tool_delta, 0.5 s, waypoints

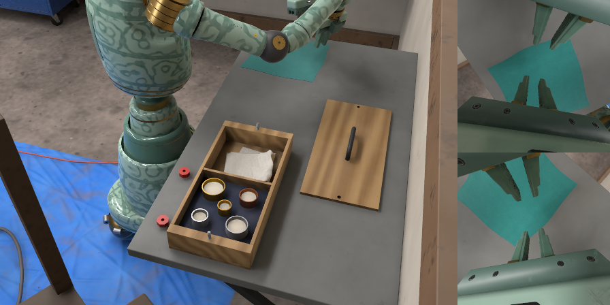R 299 852 1460, -14 97 21, 85 1 53, 20. L 258 851 1531, 13 97 -21, -84 0 -54, 20. Base. Camera 952, -1 68 73, 100 1 0

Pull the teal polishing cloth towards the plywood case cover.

R499500500500500500500 L501500501500500500500 B501502509
